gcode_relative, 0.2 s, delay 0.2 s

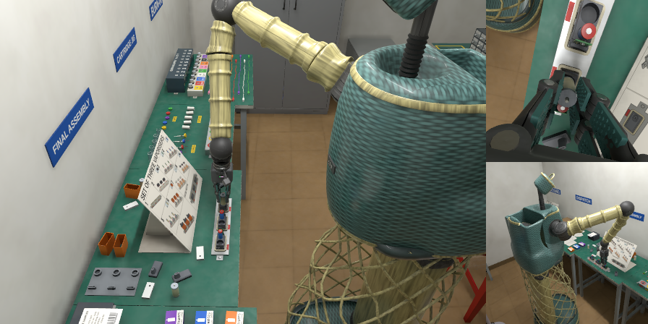R 488 -331 83, 0 0 -100, 99 -12 0, 19. Base. Camera 536 809 1104, -9 -79 -60, -99 11 0

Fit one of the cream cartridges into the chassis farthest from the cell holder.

G91 G1 X0.1 Y-0.3 Z-6.4 A0.0 B0.0 C0.0 S9.5
